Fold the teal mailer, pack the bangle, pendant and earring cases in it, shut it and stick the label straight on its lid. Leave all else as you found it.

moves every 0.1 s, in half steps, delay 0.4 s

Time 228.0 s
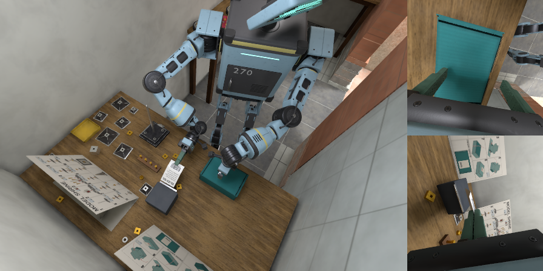C559 R477740348452525416488403479000e451678425 L538748351508599512556486582110e600685385

B502526431
B502525434
B502522440
B502519449
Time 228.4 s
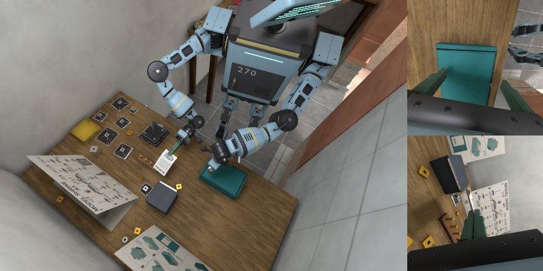C559 R466739365438524425485403481000e454678445 L527748356510599510569486571110e593685379

B501514462
B500508478
B500503492
hold
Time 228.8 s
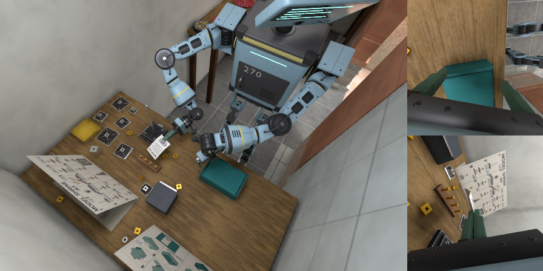C559 R459739384425524438481403484000e461678464 L516748364512599508581486557110e585685374

hold
hold
hold
R519500493500498500500 L509488489500494503500
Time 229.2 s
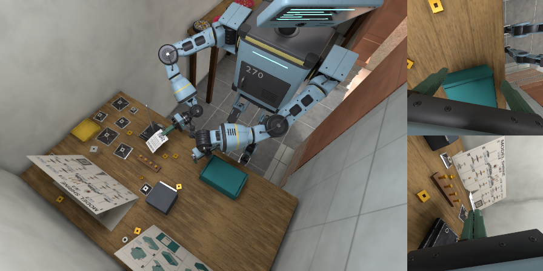C559 R457739388423524441481403485000e463678469 L514748366512599508584486553110e584685373

R543502484500494500500 L517478477500488506481
R573502470499490502500 L519476472500486506500
R599502458499488502500e531522442 L518478476500488506461
R612504456500488500500e540522432 L515478479500488506500
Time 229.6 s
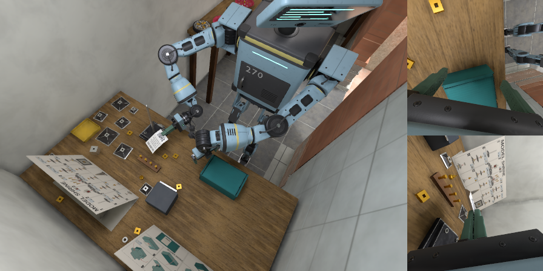C559 R457739388423524441481403485000e463678468 L514748366512599508583486554110e584685373

R614504456499486502500e546526434 L514480480499488504468
R614504456499486502500e551528438 L513480479499490504500
R613504455497486500500e556528440 L515480479502490504471
R614502453497486500500e561524441 L515480479502488504500
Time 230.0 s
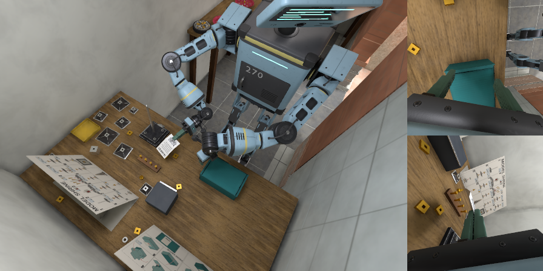C559 R479740379428524434483403484000e469683457 L518742359505599509577490563069e593686364

R616502454500486500500e565524443 L514480480500488506474
R614504456500486500500e568524448 L514482480499490504500
R613504455499484502500e571522451 L514478478499490504488
R612504456499484502500e575518456 L522466466501482508500
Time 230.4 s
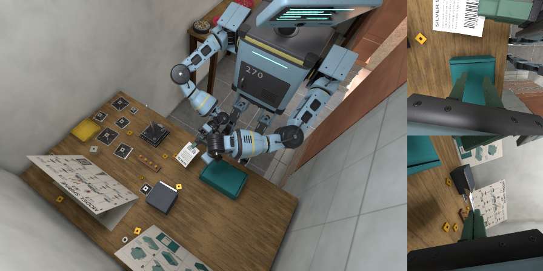C559 R504741369436522427485402484000e482689443 L521738355501600509572493569026e598685360

R606504459500486500500e575516462 L529460457501476511500
R583500468500490500500e558510473 L530462459499480510500
R554502480500494500500e538508483 L522474471500484506500
R523502491500496500500 L510486485
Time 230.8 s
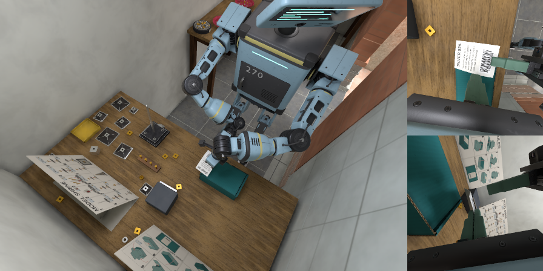C559 R529742359444521420488402482000e498694432 L525732349495599509564497576000e605685355

hold
L497500500500500500500
L500500500
hold
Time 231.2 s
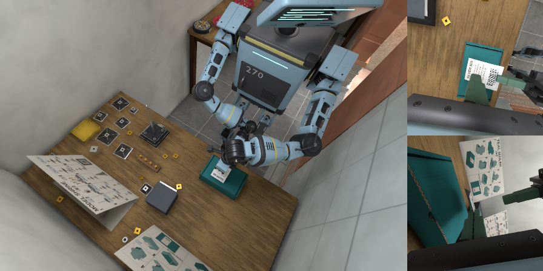C559 R542742354448521417489402482000e507696428 L530726342489599508555500584000e612684352

L500500500
R500500500
hold
hold
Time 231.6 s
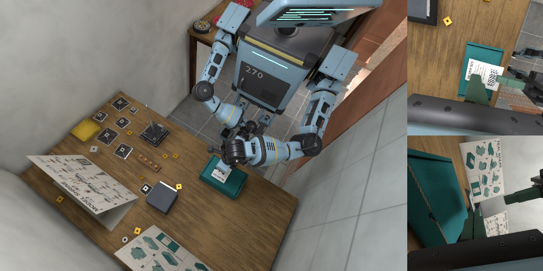C559 R542742354449521417489402482000e507696428 L530726342488599508555500584000e612683351

R500512500
R500524500 L500502500
R500532500 L503518503
R500534500 L506536502
R502532501498498499500 L510552503
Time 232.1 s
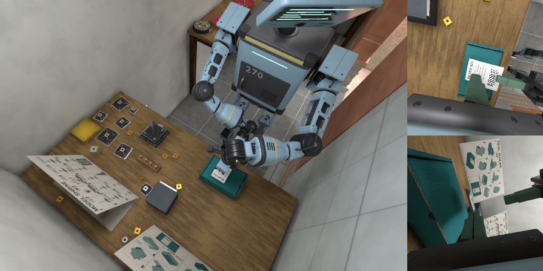C559 R542742354449521417489402482000e507696428 L529726342489599508555500584000e612683351

R503526503 L511560502
R502524504 L510564503499498502500
R502524504 L512564505
R502520501e511506499 L512562505
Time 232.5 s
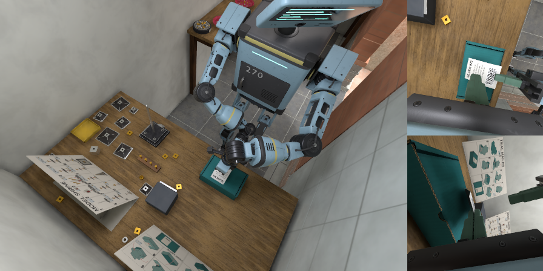C559 R542749354449521417489402482000e509700429 L530731343489599508555500584000e614687352

R502516501 L509558502
L504546501
L502534501
L502528501
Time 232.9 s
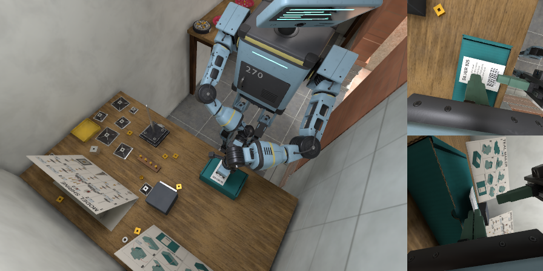C559 R542755355449521416489402483000e511703430 L533745344488599507554500584000e617694354

L502526501
L500520500
L500514500
L500510500
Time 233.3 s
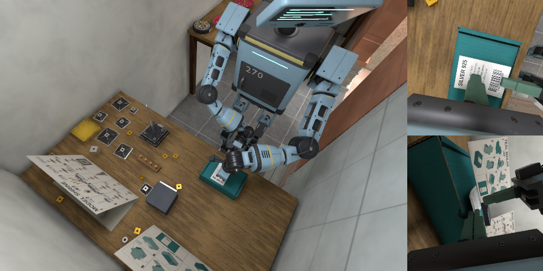C559 R543756355450521416489402483000e512703430 L534755344488599507554500584000e617697356

R500500500500502500513
R500494500
R502490501
R505496507
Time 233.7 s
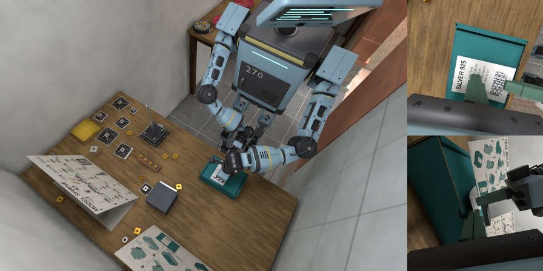C559 R543756355450521416489402482000e512703430 L534758344488599507554501584000e617698357

R507496514
R511498520
R515498523
R518496526
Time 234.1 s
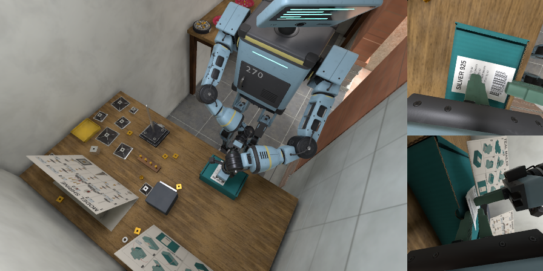C559 R543755355449521417489402482013e512703430 L534758344488599507554500584000e617698357

R518492528502500501513
R523474538505500497500e491490498
R528458545511500494519e484482494
R524458539511500494500e485484495
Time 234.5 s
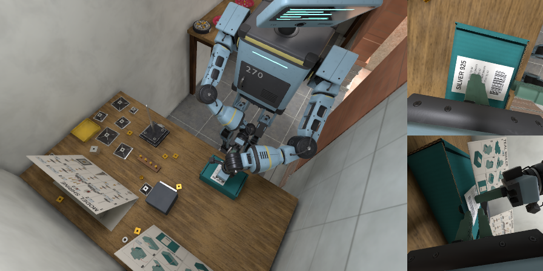C559 R546754360449521417489402482013e512704431 L534758344488599507554501584000e617698357

R518468531510500495500e491490498
R508480515e495494496
R500494503501502498500e500498497
hold
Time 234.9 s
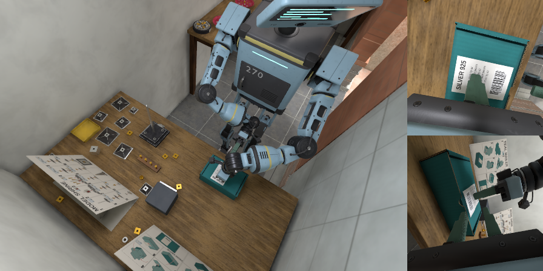C559 R551748369450527418486404477033e509702430 L534758344488599507554501584000e617698357

hold
R501500498
L500504500500500500510
L500494500500500500507
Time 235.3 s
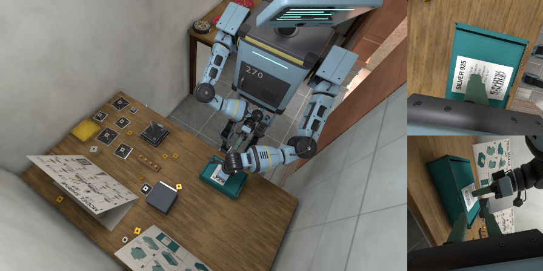C559 R553745372450531419484405474033e509701430 L534758344488599507554501584000e617698357

L502484501500500497523
L503484505498500496500
L505492510495500493534
L508500512494500492500
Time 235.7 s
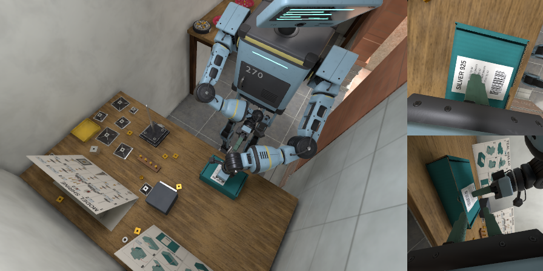C559 R553745372450531419484405474033e509701430 L534758344488599507554501584004e617698356

L508500512495500490526
L506500511497500492500e493492499
L505502512497500492517
L506508511495500493500
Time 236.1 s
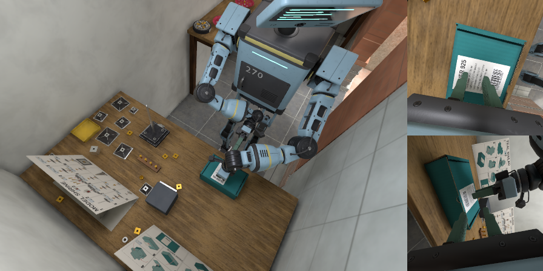C559 R553745372450531419484405474033e509701430 L535756345492600505554501584043e616697356

L505516510497500495500
L502516504
L502514501
hold
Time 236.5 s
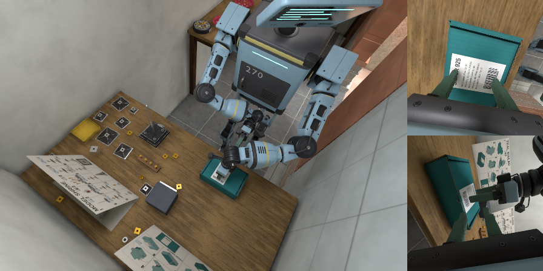C559 R553745372450531419484405474033e509701430 L536756347497600501554500584075e615696356

L501502498
L501486498
L503462497500498500500
L512430492499486507500
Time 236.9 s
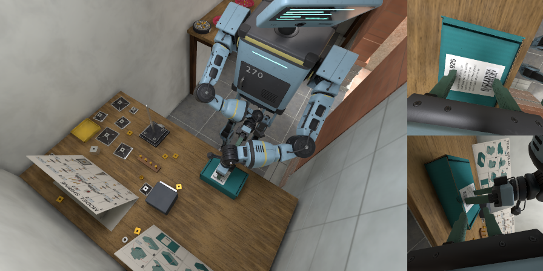C559 R553745372450531419484405474033e509701430 L536758349499600499554501584075e615697357

L529410488501474514500
L544400482502464520500
L547400482500460521500
L537424487500468516500
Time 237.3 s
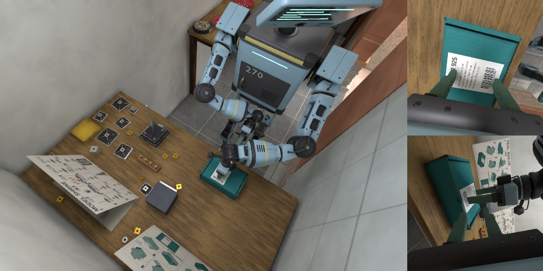C559 R553745372450531419484405474033e509701430 L537753348499600499552501585075e618695354

L523452491499480510500
L511478496502490504500
L503494500502498501500
hold
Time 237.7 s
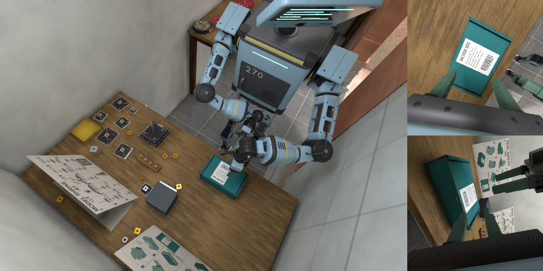C559 R553745372450531419484405474033e509701430 L546731344484599496527508596075e633692349

hold
hold
hold
hold
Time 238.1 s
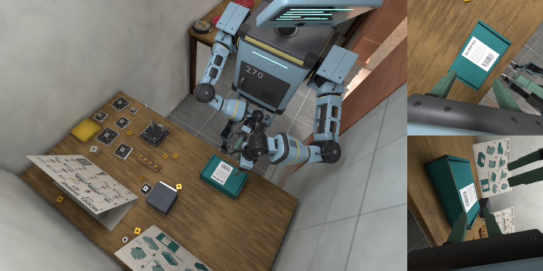C559 R553745372450531419484405474033e509701430 L548727344481598495520509598075e635691348

hold
hold
hold
hold
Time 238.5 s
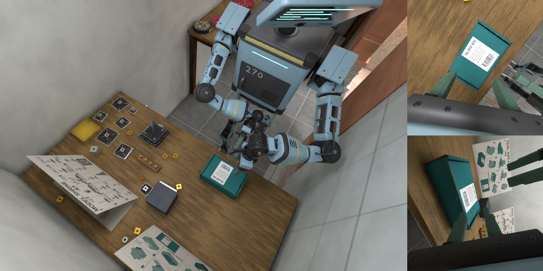C559 R553745372450531419484405474033e509701430 L548727344481598496521509597075e635691348

hold
hold
hold
hold
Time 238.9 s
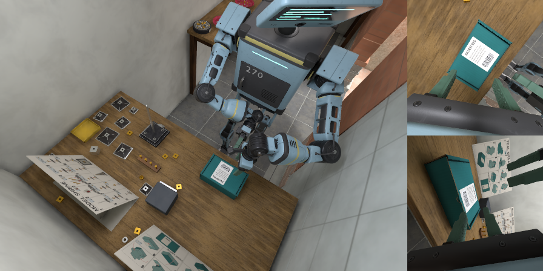C559 R553745372450531419484405474033e509701430 L548727344481598496521509597075e635691348

done
